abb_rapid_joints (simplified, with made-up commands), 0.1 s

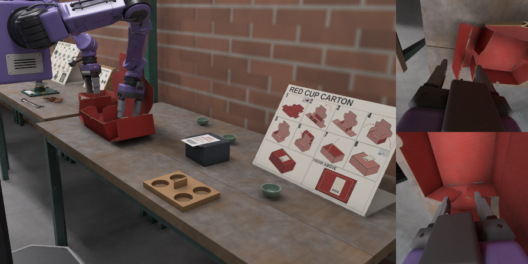R joints 110 25 42 104 -49 -63 -13, 423 -125 96, -18 0 -98, 98 -1 -18, 59. L joints 129 37 26 117 -54 -46 60, 433 198 140, 0 -14 -99, -2 -99 14, 68. Torso joints 807. Base. Camera -324 -1426 509, 62 72 -31, 76 -65 2
T_ROB_R: MoveAbsJ [110.1,24.7,42.2,103.6,-48.7,-62.9,-13.5], v10, fine, tool0;
T_ROB_R: g_MoveTo 59.3;
T_ROB_L: MoveAbsJ [129.5,37.5,25.9,117.3,-53.9,-45.7,60.5], v10, fine, tool0;
T_ROB_L: g_MoveTo 67.6;
Set_torso [807.2];
Set_base [0.0,0.0,0.0];

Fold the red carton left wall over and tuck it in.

T_ROB_R: MoveAbsJ [111.1,25.2,41.2,106.4,-51.0,-60.8,-12.0], v150, fine, tool0;
T_ROB_R: g_MoveTo 72.1;
T_ROB_L: MoveAbsJ [129.4,37.4,26.0,117.2,-53.8,-45.8,60.5], v10, fine, tool0;
Set_base [-0.1,0.0,0.0];
